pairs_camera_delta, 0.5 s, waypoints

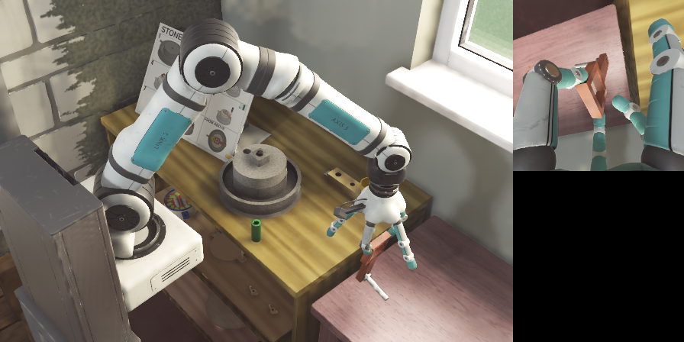R 259 149 1395, 0 76 66, 50 -57 65, 54, tips 0 -36 146, 91 -30 145, 16 23 143, -23 34 147, -98 -32 141. Base. Camera 1199, 0 -76 -66

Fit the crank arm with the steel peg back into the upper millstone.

position x=-56 y=-27 z=+28 rotation rx=-9.7 ry=+21.2 rz=+21.9 grip=-15 thumb thumb_x=+0 thumb_y=+11 thumb_z=-4 index index_x=+0 index_y=+0 index_z=+0 middle middle_x=+0 middle_y=+0 middle_z=+0 ring ring_x=+6 ring_y=-16 ring_z=-5 little little_x=-2 little_y=-1 little_z=-1
